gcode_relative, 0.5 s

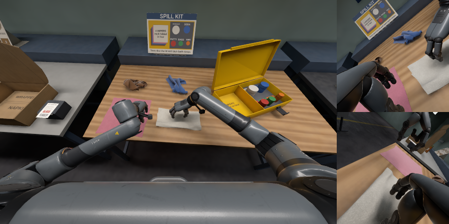R 522 -70 45, -1 2 -100, 4 100 2, 57, tips 17 10 124, 27 84 125, 6 84 124, -13 41 67. L 467 140 131, 0 0 -100, -100 5 0, 50, tips 17 -14 124, 27 -80 125, 6 -80 124, -13 -41 66. Base. Head 0 55. Camera 122 0 661, 57 0 -82, 0 -100 0

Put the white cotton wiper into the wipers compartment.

T1 G91 G1 X-0.7 Y0.5 Z-17.0 A0.0 B0.0 C0.0 S57.7
